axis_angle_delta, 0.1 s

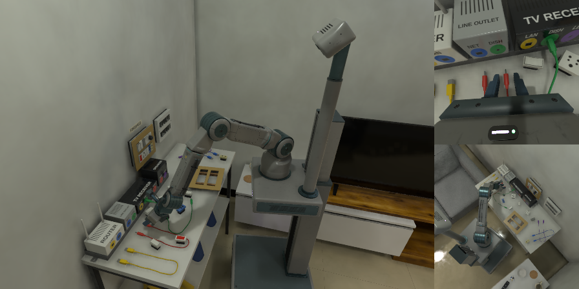R 646 270 38, 61 -18 -77, -28 -96 0, 30. Camera 262 1116 961, 7 -86 -51, -100 -9 1

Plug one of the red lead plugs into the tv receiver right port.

position: 0.0 0.1 -1.1; rotation: -0.19 -0.90 0.40 1.2; gripper: 2.3
